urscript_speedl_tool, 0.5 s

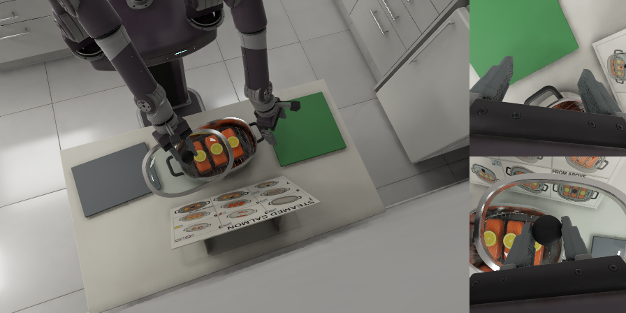R -88 925 306, 37 82 -43, -77 1 -64, 39. L 206 989 432, 41 90 -13, -34 1 -94, 94. Base. Camera 1128, 6 95 32, 100 -6 0

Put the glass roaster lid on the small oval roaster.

speedl(in_tool([0.018, -0.151, -0.007, 0.02, -0.01, -0.01]), a=5) # right
rq_move(176) # right
speedl(in_tool([0.000, 0.000, 0.001, 0.00, 0.00, 0.00]), a=5) # left
rq_move(0) # left
set_base([0.000, 0.000, 0.000])
